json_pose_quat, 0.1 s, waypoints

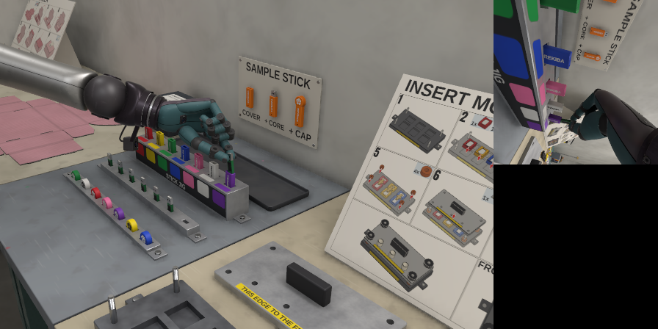R 604 -120 110, 8 -91 -41, 99 3 13, 0, tips 14 39 125, 16 54 126, 7 44 68, -10 41 60, -21 40 54. Base. Camera 145 -735 447, 58 70 -42, 78 -63 1
{"arm": {"position": [0.604, -0.120, 0.110], "rotation": [0.423, 0.610, 0.578, -0.338], "gripper": 0.000, "thumb": [0.014, 0.039, 0.125], "index": [0.016, 0.054, 0.126], "middle": [0.007, 0.044, 0.068], "ring": [-0.010, 0.041, 0.060], "little": [-0.021, 0.040, 0.054]}, "base": [0.000, 0.000, 0.000]}

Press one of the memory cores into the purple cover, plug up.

{"arm": {"position": [0.604, -0.121, 0.111], "rotation": [0.422, 0.610, 0.578, -0.338], "thumb": [0.017, 0.047, 0.122], "index": [0.018, 0.044, 0.122], "middle": [0.007, 0.044, 0.066], "ring": [-0.011, 0.042, 0.058], "little": [-0.021, 0.041, 0.053]}}
